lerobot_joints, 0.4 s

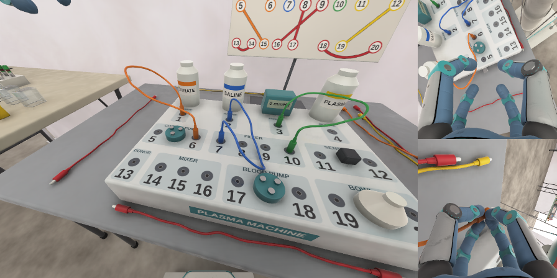R joints 73 76 -114 87 -56 86 65, 260 -470 839, -72 14 -68, -34 78 52, 6, tips 0 -15 121, 5 0 122, 0 5 122, -14 0 121. L joints 78 74 -59 110 -57 77 -121, 402 200 1082, -12 -49 -86, -98 -6 16, 42, tips 0 27 123, 28 0 124, 0 -28 123, -28 0 123. Torso joints 452. Base. Head 0 41. Camera 161 0 1053, 75 0 -66, 0 -100 0
{"right_j1.pos": 73.1, "right_j2.pos": 76.2, "right_j3.pos": -114.2, "right_j4.pos": 87.3, "right_j5.pos": -56.4, "right_j6.pos": 85.9, "right_j7.pos": 64.8, "right_grip.pos": 5, "right_thumb_x.pos": 0.0, "right_thumb_y.pos": -14.7, "right_thumb_z.pos": 121.4, "right_index_x.pos": 5.4, "right_index_y.pos": 0.0, "right_index_z.pos": 122.4, "right_middle_x.pos": 0.0, "right_middle_y.pos": 4.9, "right_middle_z.pos": 122.0, "right_ring_x.pos": -13.9, "right_ring_y.pos": 0.0, "right_ring_z.pos": 120.8, "left_j1.pos": 77.7, "left_j2.pos": 73.7, "left_j3.pos": -59.2, "left_j4.pos": 110.4, "left_j5.pos": -57.1, "left_j6.pos": 76.9, "left_j7.pos": -120.7, "left_grip.pos": 33, "left_thumb_x.pos": 0.0, "left_thumb_y.pos": 27.4, "left_thumb_z.pos": 122.9, "left_index_x.pos": 27.8, "left_index_y.pos": 0.0, "left_index_z.pos": 123.5, "left_middle_x.pos": 0.0, "left_middle_y.pos": -27.6, "left_middle_z.pos": 123.4, "left_ring_x.pos": -27.7, "left_ring_y.pos": 0.0, "left_ring_z.pos": 123.3, "t1.pos": 452.0, "forward.pos": 0.0, "left.pos": 0.0, "turn_left.pos": 0.0, "pan.pos": 0.1, "tilt.pos": 41.0}

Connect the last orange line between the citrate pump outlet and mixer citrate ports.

{"right_j1.pos": 83.6, "right_j2.pos": 84.8, "right_j3.pos": -109.8, "right_j4.pos": 92.5, "right_j5.pos": -56.1, "right_j6.pos": 97.4, "right_j7.pos": 63.0, "right_grip.pos": 0, "right_thumb_x.pos": 0.0, "right_thumb_y.pos": -5.0, "right_thumb_z.pos": 116.7, "right_index_x.pos": -12.9, "right_index_y.pos": 0.0, "right_index_z.pos": 109.3, "right_middle_x.pos": 0.0, "right_middle_y.pos": -13.3, "right_middle_z.pos": 109.9, "right_ring_x.pos": 0.2, "right_ring_y.pos": 0.0, "right_ring_z.pos": 112.7, "left_j1.pos": 77.6, "left_j2.pos": 73.6, "left_j3.pos": -59.2, "left_j4.pos": 110.4, "left_j5.pos": -57.1, "left_j6.pos": 76.9, "left_j7.pos": -120.7, "left_grip.pos": 33, "left_thumb_x.pos": 0.0, "left_thumb_y.pos": 27.2, "left_thumb_z.pos": 123.1, "left_index_x.pos": 27.4, "left_index_y.pos": 0.0, "left_index_z.pos": 123.6, "left_middle_x.pos": 0.0, "left_middle_y.pos": -28.0, "left_middle_z.pos": 123.6, "left_ring_x.pos": -28.1, "left_ring_y.pos": 0.0, "left_ring_z.pos": 123.6, "t1.pos": 452.1, "forward.pos": 0.0, "left.pos": 0.0, "turn_left.pos": 0.0, "pan.pos": 0.0, "tilt.pos": 41.0}
